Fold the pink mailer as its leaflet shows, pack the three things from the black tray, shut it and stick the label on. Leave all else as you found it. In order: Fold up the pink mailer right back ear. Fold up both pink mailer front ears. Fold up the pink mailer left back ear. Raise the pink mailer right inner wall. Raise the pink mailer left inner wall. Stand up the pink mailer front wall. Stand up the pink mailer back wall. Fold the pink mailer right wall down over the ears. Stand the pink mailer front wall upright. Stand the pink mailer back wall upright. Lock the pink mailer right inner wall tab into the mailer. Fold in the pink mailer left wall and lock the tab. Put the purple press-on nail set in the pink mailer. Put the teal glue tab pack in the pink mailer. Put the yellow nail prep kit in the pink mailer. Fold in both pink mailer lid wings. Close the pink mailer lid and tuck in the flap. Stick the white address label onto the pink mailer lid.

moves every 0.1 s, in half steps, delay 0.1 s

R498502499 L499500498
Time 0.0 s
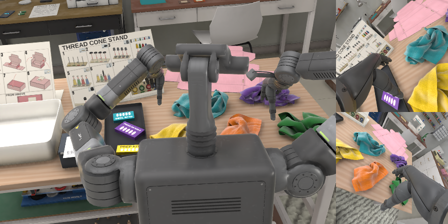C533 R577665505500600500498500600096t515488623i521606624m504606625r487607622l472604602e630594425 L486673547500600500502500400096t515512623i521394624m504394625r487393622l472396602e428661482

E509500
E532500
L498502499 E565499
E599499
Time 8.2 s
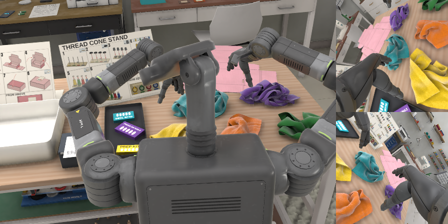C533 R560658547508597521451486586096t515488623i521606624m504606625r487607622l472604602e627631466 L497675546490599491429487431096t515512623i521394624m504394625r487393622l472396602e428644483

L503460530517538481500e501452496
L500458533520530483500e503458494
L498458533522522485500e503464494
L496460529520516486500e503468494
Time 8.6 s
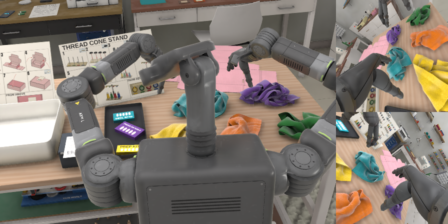C533 R560658547508598521451486586096t515488623i521606624m504606625r487607622l472604602e627631466 L499667552501600503412502453096t515512623i521394624m504394625r487393622l472396602e428635482

L494472522516510491500e503480497
L494482513511506494500e503488500
Le503494500
hold
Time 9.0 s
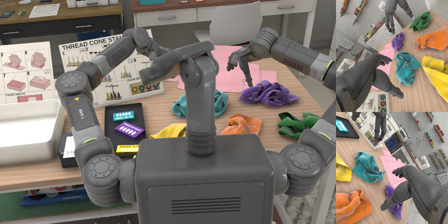C533 R560658547508597521451486586096t515488623i521606624m504606625r487607622l472604602e627631466 L499661558508599514409513461096t515512623i521394624m504394625r487393622l472396602e428630481

hold
hold
hold
hold
L500500497
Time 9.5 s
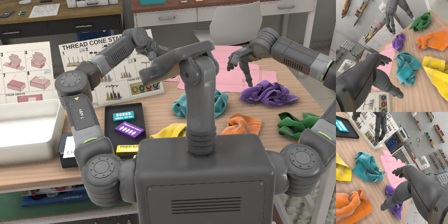C533 R560658547508598521451486586096t515488623i521606624m504606625r487607622l472604602e627631466 L498661558509598515409514461096t515512623i521394624m504394625r487393622l472396602e428630481

L500500494
hold
L498502496
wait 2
R499506499e497508506 L499506499e505516507
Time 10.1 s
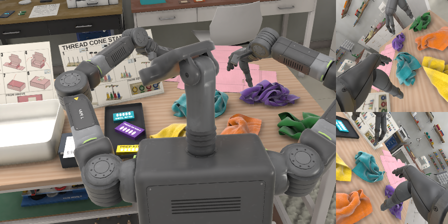C533 R560658547508597521451486586096t515488623i521606624m504606625r487607622l472604602e627631466 L499661558509598515409514461096t515512623i521394624m504394625r487393622l472396602e428630481

R499522499e497548519 L500522500e504558517
R499544501497500500500e496590529 L499544501499500501500e503602527
R500562503e495616536 L497564503497500500500e505626531
R499566504e493616534 L499568501e506624529
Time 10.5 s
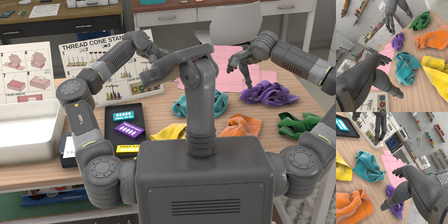C533 R560662547508598520451486586096t515488623i521606624m504606625r487607622l472604602e627640468 L499665558509599515409514461096t515512623i521394624m504394625r487393622l472396602e428640483

R499554499e495600530 L499554499e504602525
R500546494e493590529 L500544494e507590525
R500536494e492580530 L500536494e509580524
R498536496e488582532 L500536494e512582526
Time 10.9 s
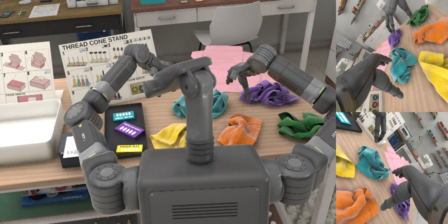C533 R560674548508598520451487586096t515488623i521606624m504606625r487607622l472604602e626661474 L498676559509599514409514461096t515512623i521394624m504394625r487393622l472396602e428663488

R498526496e484578536 L498524496502500501500e515576529
R498510493501498498500e482560532 L500508494e519556524
R500494494e486530519 L501494493503500500500e517524514
R496510502500500500500e499496502 L494506500499500502500
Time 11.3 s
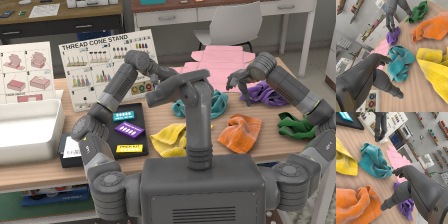C533 R560678547508598520450486586096t515488623i521606624m504606625r487607622l472604602e624676480 L498681558508598515409514461096t515512623i521394624m504394625r487393622l472396602e429677493

hold
L497504500500500500500
R498500499500500500500 L500502497
hold
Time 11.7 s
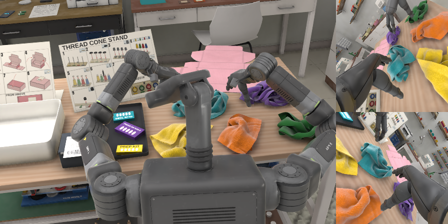C533 R560679547508598520451487586096t515488623i521606624m504606625r487607622l472604602e625676480 L498681559508599515409513461096t515512623i521394624m504394625r487393622l472396602e429677493

E498501
E483510
E454528
E419549
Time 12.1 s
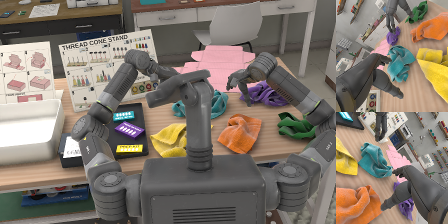C533 R560679547508598520451487586096t515488623i521606624m504606625r487607622l472604602e625676479 L498681558508599515409513461096t515512623i521394624m504394625r487393622l472396602e429677493

E389567
E373577
E374577
E392566
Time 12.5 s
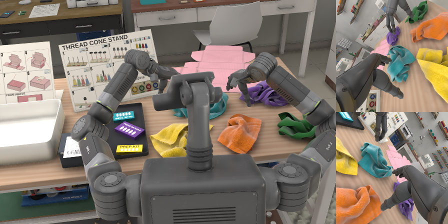C533 R560679547508598520451487586096t515488623i521606624m504606625r487607622l472604602e625676480 L498681558508599515409513461096t515512623i521394624m504394625r487393622l472396602e429677493

E423547
hold
hold
hold
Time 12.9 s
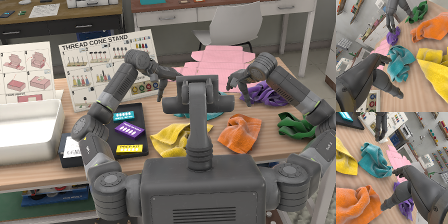C533 R560679547508598520451487586096t515488623i521606624m504606625r487607622l472604602e625676480 L498681558508599515409513461096t515512623i521394624m504394625r487393622l472396602e429677493

hold
hold
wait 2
Le498486498
Le486468495
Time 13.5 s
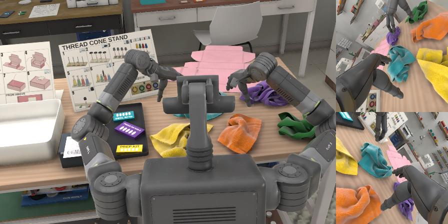C533 R560679547508598520451487586096t515488623i521606624m504606625r487607622l472604602e625676480 L498681558508599515409513461096t515512623i521394624m504394625r487393622l472396602e429677493

R498500498 Le477450492
Le477446492
L500500498e481444489
Le483444487
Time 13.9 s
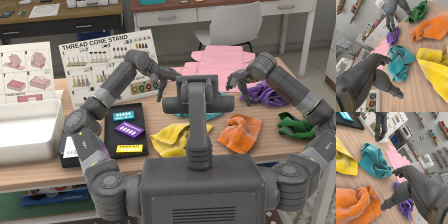C533 R560679547508598520451487586096t515488623i521606624m504606625r487607622l472604602e625675479 L498681558508599515409513461096t515512623i521394624m504394625r487393622l472396602e425670491

Le487446487
Le491446489
Le495446488
Le499448488
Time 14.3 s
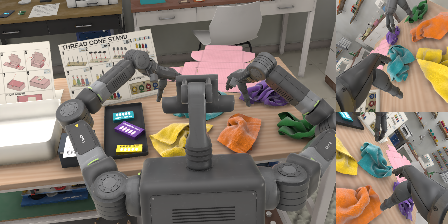C533 R560679547508598520451487586096t515488623i521606624m504606625r487607622l472604602e625675479 L498681558508599515409513461096t515512623i521394624m504394625r487393622l472396602e421659489

Le503446488
Le505450488
hold
hold
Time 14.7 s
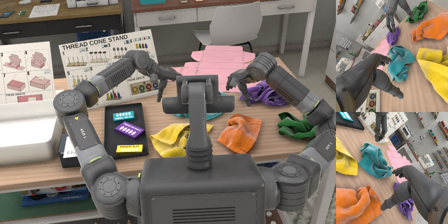C533 R560679547508598520451487586096t515488623i521606624m504606625r487607622l472604602e625676479 L498681558508599515409513461096t515512623i521394624m504394625r487393622l472396602e421649486

hold
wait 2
Re500488500
Re511468491
Re517450485
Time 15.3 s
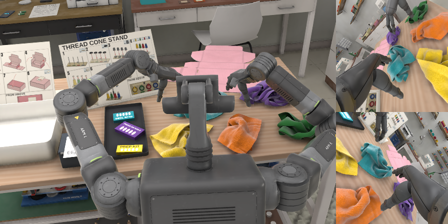C533 R560679547508598520451487586096t515488623i521606624m504606625r487607622l472604602e625675479 L498681558508599515409513461096t515512623i521394624m504394625r487393622l472396602e421648485

Re517446483
Re511446485
Re509448485
Re509448483
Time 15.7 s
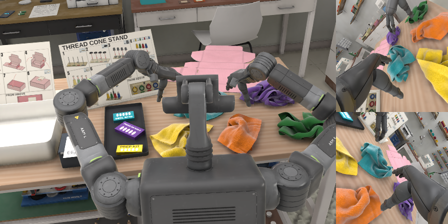C533 R560679547508598520451487586096t515488623i521606624m504606625r487607622l472604602e628665476 L498681558508599515409513461096t515512623i521394624m504394625r487393622l472396602e421647485

Re507450483
Re503446484
Re501448484
Re499460488
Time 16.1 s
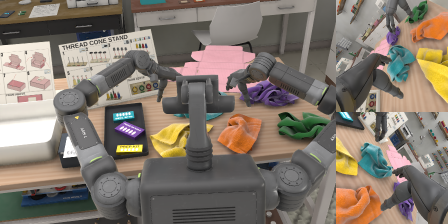C533 R560679547508598519451487586096t515488623i521606624m504606625r487607622l472604602e630656472 L498681558508599515409513461096t515512623i521394624m504394625r487393622l472396602e421648486

hold
hold
hold
hold
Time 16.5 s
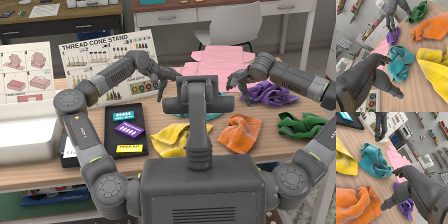C533 R560679547508598520451487586096t515488623i521606624m504606625r487607622l472604602e630651470 L498681558508599515409513461096t515512623i521394624m504394625r487393622l472396602e421648486

hold
B502498501
B507493502
B514485503
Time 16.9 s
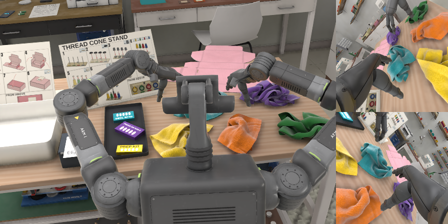C533 R560679548508598520450487586096t515488623i521606624m504606625r487607622l472604602e631651471 L498681559508599515409513461096t515512623i521394624m504394625r487393622l472396602e421648486

B522477504
B528471505
B534465506
B540459507
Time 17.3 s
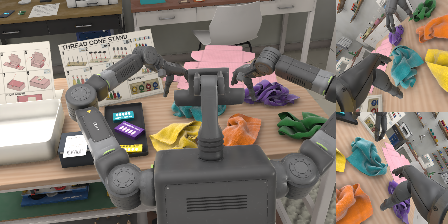C533 R568679559508598520449487585096t515488623i521606624m504606625r487607622l472604602e638651481 L506682569508599515409513460096t515512623i521394624m504394625r487393622l472396602e429648493

B544455508
B546453508
B547451508
B548451509
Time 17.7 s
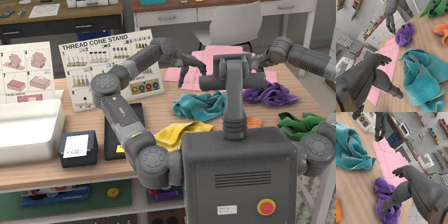C533 R583679579507598520447487584096t515488623i521606624m504606625r487607622l472604602e654651502 L521681588508599515410513458096t515512623i521394624m504394625r487393622l472396602e445648510

B548450509
B547452509
B544455508
B540459507
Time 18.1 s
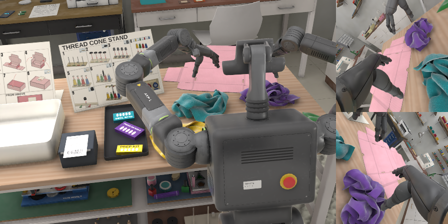C533 R599679601507598520445487583096t515488623i521606624m504606625r487607622l472604602e672651526 L536681608507599515411513455096t515512623i521394624m504394625r487393622l472396602e462648528

B535464506
B530469505
B523475505
B516483503
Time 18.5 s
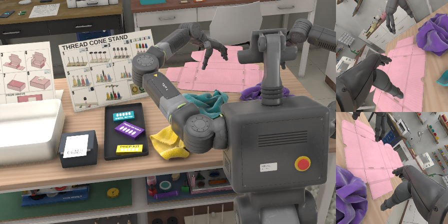C533 R610679617506598520444487582096t515488623i521606624m504606625r487607622l472604602e685651544 L547681623507599515412513454096t515512623i521394624m504394625r487393622l472396602e474648543

B509491502
hold
hold
hold
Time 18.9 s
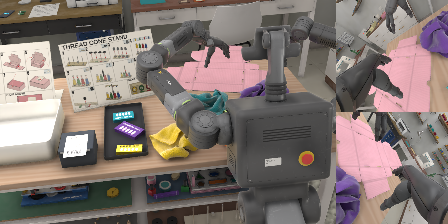C533 R612679621506598520443487581096t515488623i521606624m504606625r487607622l472604602e688651550 L549681627507599515413513453096t515512623i521394624m504394625r487393622l472396602e478648547

hold
hold
hold
hold
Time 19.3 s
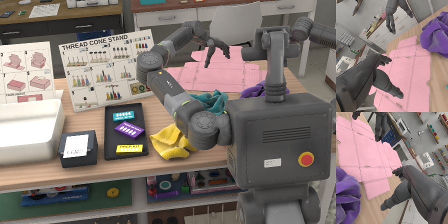C533 R612679621506598520443487581096t515488623i521606624m504606625r487607622l472604602e688651550 L549681627507599515413513453096t515512623i521394624m504394625r487393622l472396602e478648547

hold
E501493
R500502498 L500502498 E506472
E513439
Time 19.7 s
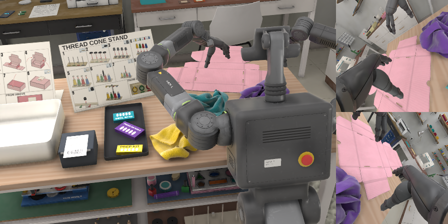C533 R612679621506598520443487581096t515488623i521606624m504606625r487607622l472604602e688651550 L549681627507599515413513453096t515512623i521394624m504394625r487393622l472396602e478648547

E520405
E525381
E527373
E525381
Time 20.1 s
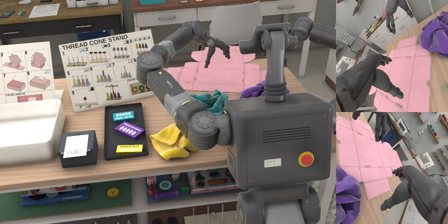C533 R612679621506598520443487581096t515488623i521606624m504606625r487607622l472604602e688651550 L549681627507599515413513453096t515512623i521394624m504394625r487393622l472396602e479648547

E519407
E512443
hold
hold
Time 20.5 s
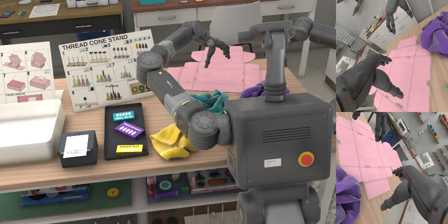C533 R612679621506598520443487581096t515488623i521606624m504606625r487607622l472604602e688651550 L549681627507599515413513453096t515512623i521394624m504394625r487393622l472396602e479648547

hold
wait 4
Li499500500m500508500r500502501
Li497500500m500530494r500525500l501510505
Li495500500m501553474r501555484l504540505
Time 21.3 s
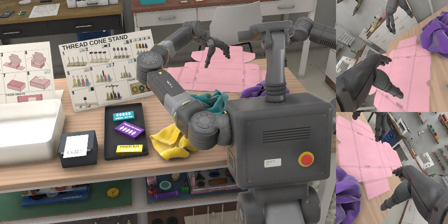C533 R612679621506598520443487581096t515488623i521606624m504606625r487607622l472604602e688651550 L549681627507599515413513453096t515512623i521394624m504395625r487393622l472396602e479648547

Li495500500m502552453r502560458l507562484
Lm502531457r502539446l506553457
Lm501510474r501514461l503526456
Lr501502483l500503472
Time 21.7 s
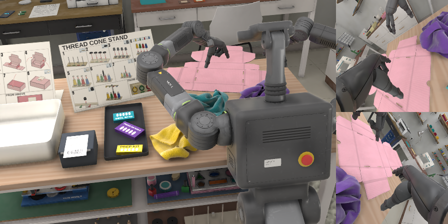C533 R612679621506598520443487581096t515488623i521606624m504606625r487607622l472604602e688651550 L549681627507599515413513453072t515512623i516395624m506455583r489458584l478458589e479648547

Ll500500492
Lr500500498l501500498
Ll501500498
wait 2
Ri499500500m500495500r500499500
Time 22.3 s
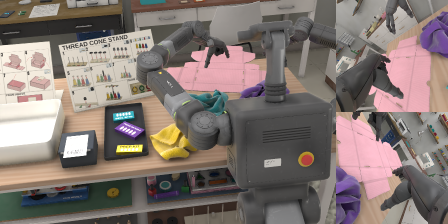C533 R612679621506598520443487581096t515488623i521606624m504606625r487607622l472604602e688651550 L549681627507599515413513453072t515512623i515395624m506456575r490460566l479461560e479648547

Ri497500500m500471496r500482501l500495503
Ri495500500m501446477r501452490l503467506
Ri495500500m502447460r502437461l507440489
Rm502468455r502455449l507442460
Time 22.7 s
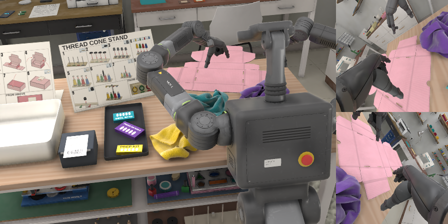C533 R612679621506598520443487581081t515488623i517605624m505564613r488572618l474584609e688651550 L549681627507599515413513453072t515512623i515395624m506456575r490460566l479461560e479648547

Rm501489470r502481459l502469454
Rr501497482l501494468
Rm500499496r500500496l501501491
Rr500500495l501500496
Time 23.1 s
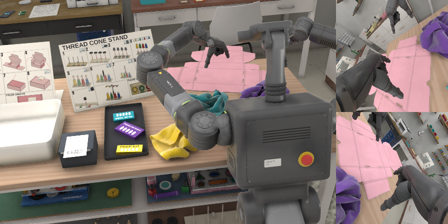C533 R612679621506598520443487581072t515488623i515605624m506544575r490540570l478539562e688651550 L549681627507599515413513453072t515512623i515395624m506456575r490460566l479461560e479648547

hold
hold
R493506527503498496500t500504501i500491502 L496504510502500500500t500496501i500509502
R486512558505496495500t500509502i500485502 L494510523504500503500t500491502i500515502
